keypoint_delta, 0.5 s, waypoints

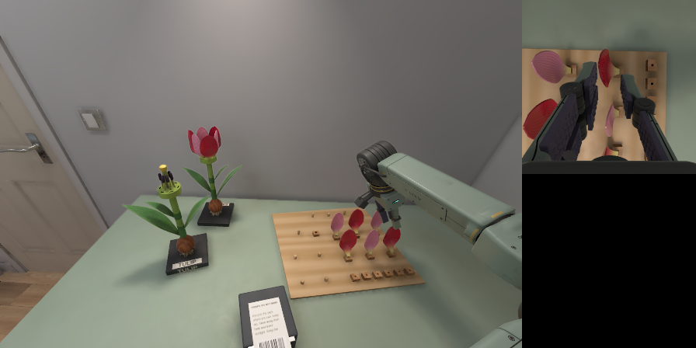R 408 439 445, 47 88 1, 12 -5 -99, 24. Base. Head 14 31. Camera 590, 0 52 85, 100 0 0

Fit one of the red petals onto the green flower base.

R531559503500499503499501503 B500500500 E499500
